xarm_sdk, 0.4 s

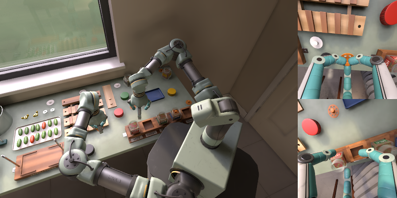R 410 -125 125, 0 1 -100, -100 -3 0, 63, tips 0 -39 142, 34 20 142, -34 20 142. L 550 64 96, 0 0 -100, -7 -100 0, 7, tips 0 11 132, 10 -6 132, -10 -5 131. Base. Camera 73 360 929, 32 -56 -76, -86 -50 1
right.set_servo_cartesian([409.6, -125.5, 124.7, 180.0, 0.5, -88.5])
right.set_gripper_position(375)
right.move_thumb(0.0, -39.1, 141.6)
right.move_index(34.1, 19.9, 141.6)
right.move_middle(-34.2, 19.6, 141.7)
left.set_servo_cartesian([550.5, 63.9, 95.6, -179.8, -0.1, -4.1])
left.set_gripper_position(41)
left.move_thumb(0.0, 11.4, 131.6)
left.move_index(9.8, -5.5, 131.7)
left.move_middle(-10.3, -5.5, 131.5)
base.move(0.0, 0.0, 0.0)

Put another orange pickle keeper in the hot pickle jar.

right.set_servo_cartesian([409.1, -207.7, 130.3, 179.9, 0.1, -106.3])
right.set_gripper_position(373)
right.move_thumb(0.0, -39.5, 141.8)
right.move_index(34.0, 19.9, 141.7)
right.move_middle(-33.5, 19.3, 141.2)
left.set_servo_cartesian([455.0, -17.1, 123.9, -180.0, 0.1, -23.0])
left.set_gripper_position(0)
left.move_thumb(0.0, 7.0, 128.6)
left.move_index(1.7, -1.2, 126.1)
left.move_middle(-2.8, -1.0, 126.2)
base.move(0.1, 0.1, 0.0)
